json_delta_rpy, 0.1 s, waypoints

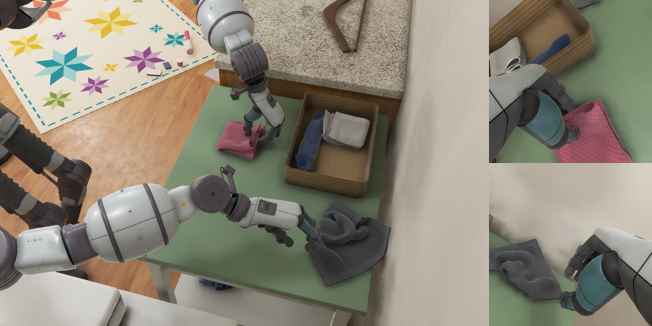R 983 -252 113, 44 0 -90, 90 1 44, 30, tips 21 33 153, 30 83 155, 6 83 155. L 797 121 46, -38 1 -93, -93 3 38, 18, tips 21 -39 153, 30 -77 155, 6 -77 154. Camera 1004 -855 1079, -16 63 -76, 97 23 -1

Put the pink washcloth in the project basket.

{"right": {"position": {"x": 0.7, "y": 0.3, "z": -0.5}, "rotation": {"roll": -0.1, "pitch": 0.7, "yaw": -0.1}, "grip": 0.26, "thumb": {"thumb_x": 0.0, "thumb_y": -0.4, "thumb_z": 0.4}, "index": {"index_x": 0.0, "index_y": -0.8, "index_z": 0.0}, "middle": {"middle_x": 0.0, "middle_y": 1.0, "middle_z": -0.9}}, "left": {"position": {"x": 3.9, "y": 0.9, "z": 4.0}, "rotation": {"roll": -0.3, "pitch": -0.6, "yaw": -0.1}, "grip": 0.20, "thumb": {"thumb_x": 0.0, "thumb_y": 1.9, "thumb_z": 0.0}, "index": {"index_x": 0.0, "index_y": -1.5, "index_z": 0.1}, "middle": {"middle_x": 0.0, "middle_y": -2.3, "middle_z": 0.1}}}
